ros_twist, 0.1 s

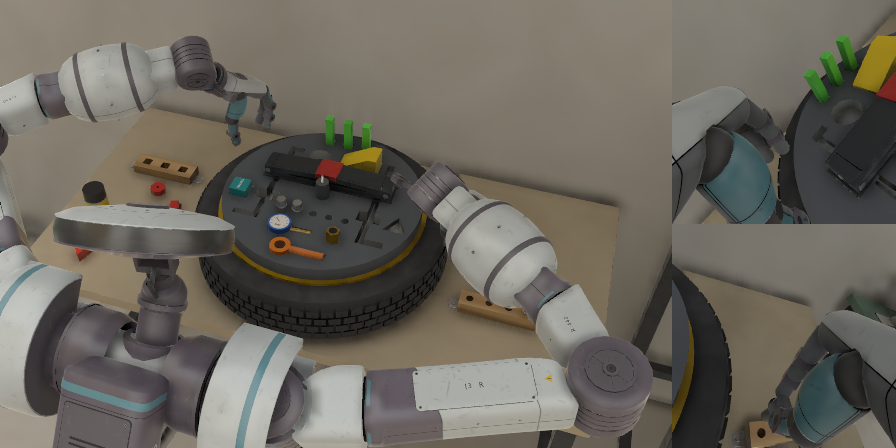R 671 -380 186, 0 0 -100, 86 -50 0, 4, tips 21 40 153, 25 73 155, 9 56 78. L 807 136 249, 1 0 -100, -93 36 -1, 68, tips 21 -14 153, 30 -102 155, 6 -103 154. Base. Camera -501 -511 1359, 68 23 -70, 32 -95 0

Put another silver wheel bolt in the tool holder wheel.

right_twist: {linear: {x: 0.005, y: 0.218, z: 0.087}, angular: {x: 0.00, y: 0.00, z: 0.00}}
right_gripper: {position: 0.000}
right_thumb: {thumb_x: 0.000, thumb_y: 0.000, thumb_z: 0.000}
right_index: {index_x: 0.000, index_y: 0.000, index_z: 0.000}
right_middle: {middle_x: 0.000, middle_y: 0.000, middle_z: 0.000}
left_twist: {linear: {x: -0.106, y: 0.206, z: -0.046}, angular: {x: 0.02, y: 0.02, z: -0.43}}
left_gripper: {position: 0.069}
left_thumb: {thumb_x: 0.000, thumb_y: 0.000, thumb_z: 0.000}
left_index: {index_x: 0.000, index_y: 0.000, index_z: 0.000}
left_middle: {middle_x: 0.000, middle_y: 0.000, middle_z: 0.000}
cmd_vel: {linear: {x: 0.000, y: 0.000}, angular: {z: 0.00}}
